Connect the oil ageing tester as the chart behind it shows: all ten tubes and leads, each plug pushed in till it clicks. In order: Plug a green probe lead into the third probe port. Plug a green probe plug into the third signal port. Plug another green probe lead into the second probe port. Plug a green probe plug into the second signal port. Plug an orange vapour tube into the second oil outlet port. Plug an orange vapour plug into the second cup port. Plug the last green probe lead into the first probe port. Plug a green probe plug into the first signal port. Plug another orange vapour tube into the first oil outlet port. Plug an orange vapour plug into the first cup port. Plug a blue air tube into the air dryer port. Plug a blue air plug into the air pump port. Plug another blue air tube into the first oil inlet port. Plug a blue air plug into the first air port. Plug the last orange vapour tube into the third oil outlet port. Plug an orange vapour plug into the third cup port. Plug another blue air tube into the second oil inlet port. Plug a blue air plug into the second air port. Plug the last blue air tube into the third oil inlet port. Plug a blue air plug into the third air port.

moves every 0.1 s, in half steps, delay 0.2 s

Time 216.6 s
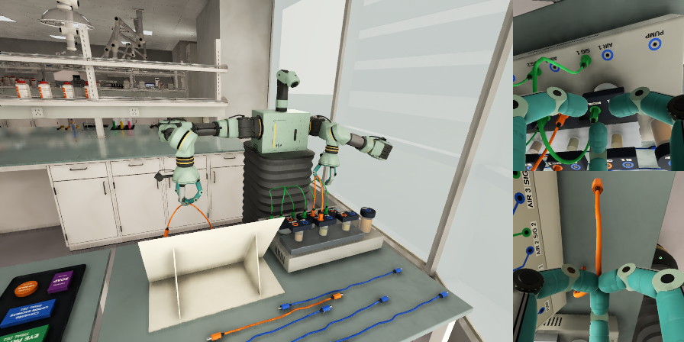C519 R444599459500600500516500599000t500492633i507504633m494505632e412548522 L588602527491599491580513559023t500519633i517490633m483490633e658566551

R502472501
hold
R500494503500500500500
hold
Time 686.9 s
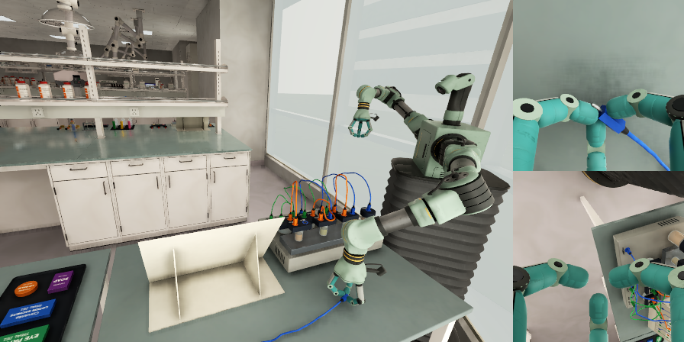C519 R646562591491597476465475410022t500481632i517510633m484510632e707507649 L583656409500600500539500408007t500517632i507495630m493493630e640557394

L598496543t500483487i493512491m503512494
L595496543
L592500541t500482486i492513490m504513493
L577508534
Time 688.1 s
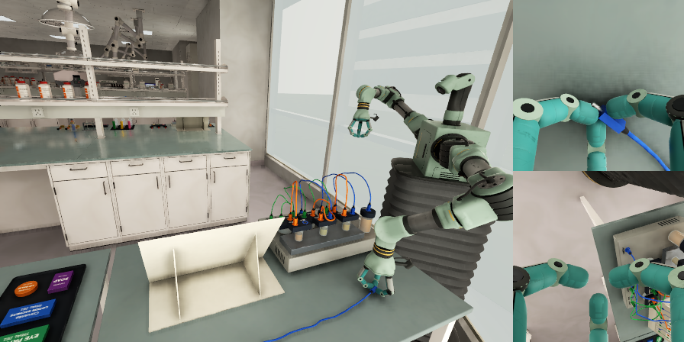C519 R646562591491597476465475410022t500481632i517510633m484510632e706507649 L609660420500600500539500408007t500517632i506495630m493494630e653556388

hold
Lt500490493i494507494m505506496
Lt500500499i499500500m501500500
Lt500501500i501499500m499499500
Lt500502500i502499500m497499500
Lt500504500i504499499m496498500
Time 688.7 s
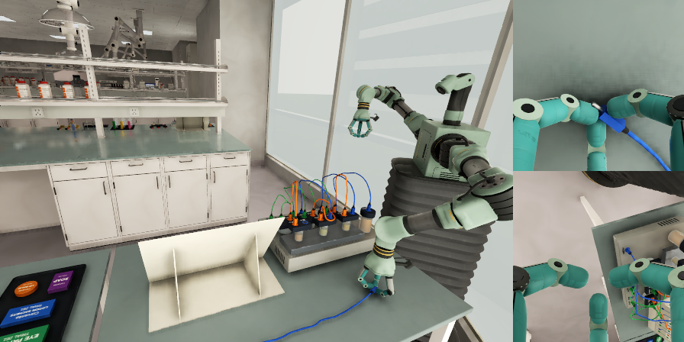C519 R646562591491597476465475410022t500481632i517510633m484510632e706507649 L609660420500600500539500408009t500518632i507494631m493493631e653556388

Lt500506500i509496500m492497501
Lt500503500i509496501m493497501
Lt500499501m494498502
hold
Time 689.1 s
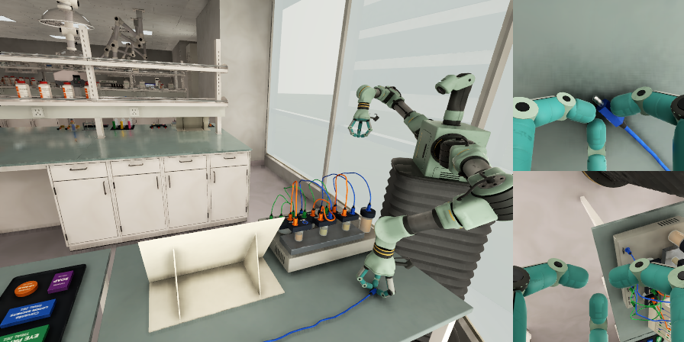C519 R646562591491597476465475410022t500481632i517510633m484510632e706507649 L609660420500600500539500408022t500523632i514491631m486490631e653556388

Li502499501m498500501
hold
hold
Lm499500500
hold
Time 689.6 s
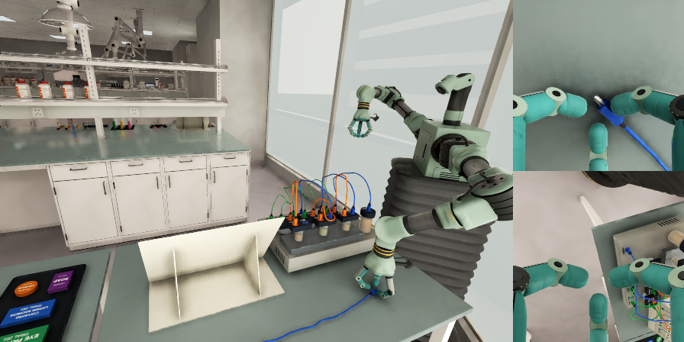C519 R646562591491597476465475410022t500481632i517510633m484510632e706507649 L609660420500600500539500408026t500521633i518489632m482490632e653556388

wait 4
L502492501
L502484501
L498466499
L491448495
L469440488
L440442476498496499500
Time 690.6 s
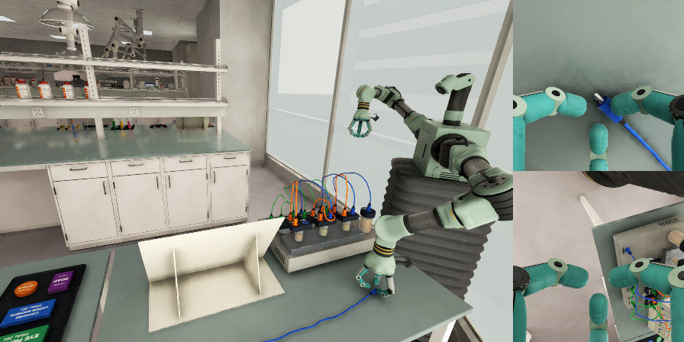C519 R646562591491597476465475410022t500481632i517510633m484510632e706507649 L609657420500600500539500408026t500521633i518489632m482490632e655555387

L408452465
L386460455498494499500
L374464451500494500500
L374468451499494502500
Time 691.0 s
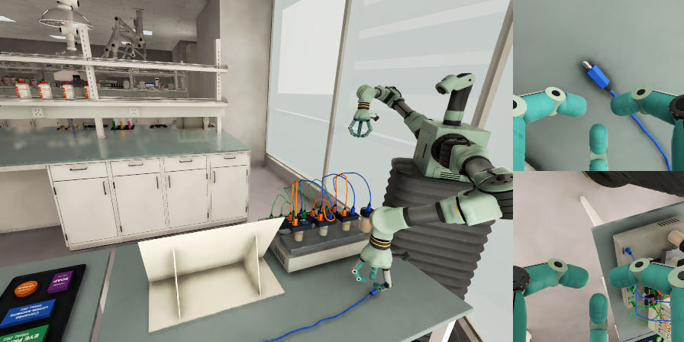C519 R646562591491597476465475410022t500481632i517510633m484510632e706507649 L597649415501600500541500409026t500521633i518489632m482490632e651555388

L390472456499494502500
L417476467
L449482478
L473488489
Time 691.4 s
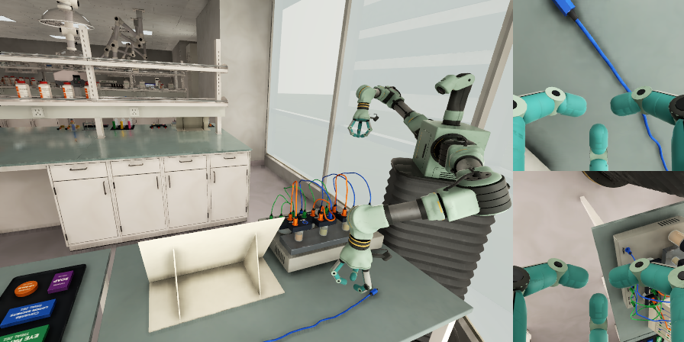C519 R646562591491597476465475410022t500481632i517510633m484510632e707507649 L579645408501600500543500410026t500521633i518489632m482490632e640556394

hold
hold
hold
hold
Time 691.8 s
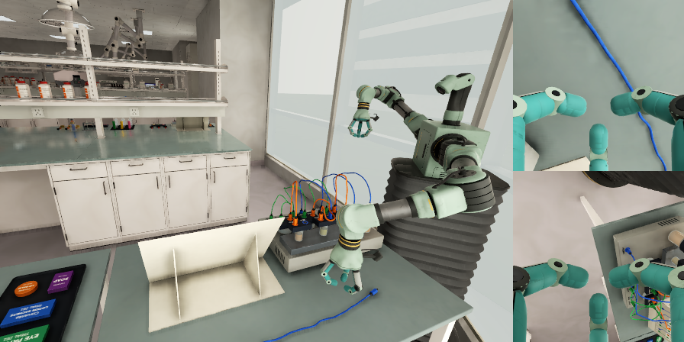C519 R646562591491597476465475410022t500481632i517510633m484510632e707507649 L574643406500600500544500410026t500521633i518489632m482490632e638556396

L508506496500496500500
L511518489500494500500
L520542477502488501500
L524560468502486501500e495510504
L523572470502486501500
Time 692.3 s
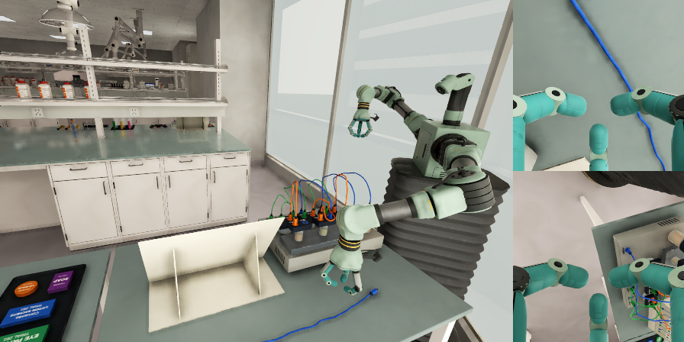C519 R646562591491597476465475410022t500481632i517510633m484510632e707507649 L575645405500600500546500411026t500521633i518489632m482490632e638557395

L517572478499490502500
L510562487499494502500
L506550495
L504530498
